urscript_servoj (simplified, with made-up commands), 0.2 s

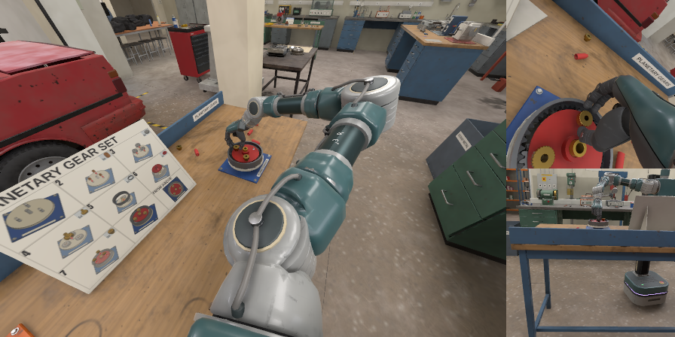R joints 69 123 -91 95 114 -34 -23, 260 -647 929, 1 0 -100, 96 -28 1, 30, tips 16 25 124, 24 70 125, 6 70 126, -10 40 66, -22 39 59. Torso joints 671. Base. Head -78 46. Camera 66 -85 1394, 14 -68 -72, -98 -21 0
servoj([1.2037, 2.1503, -1.5938, 1.6667, 1.9932, -0.5992, -0.3933])
rq_move(176)
set_thumb([0.016, 0.025, 0.124])
set_index([0.024, 0.070, 0.125])
set_middle([0.006, 0.070, 0.126])
set_ring([-0.010, 0.040, 0.066])
set_little([-0.022, 0.039, 0.059])
set_torso([0.671])
set_base([0.000, 0.000, 0.0000])
set_head([-1.3640, 0.7978])

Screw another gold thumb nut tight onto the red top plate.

servoj([1.3710, 2.1154, -1.6511, 1.5595, 2.1250, -0.7880, -0.7672])
rq_move(201)
set_thumb([0.015, 0.029, 0.124])
set_index([0.024, 0.061, 0.125])
set_middle([0.006, 0.065, 0.125])
set_little([-0.021, 0.039, 0.059])
set_base([0.000, 0.000, -0.0004])
set_head([-1.3626, 0.7979])
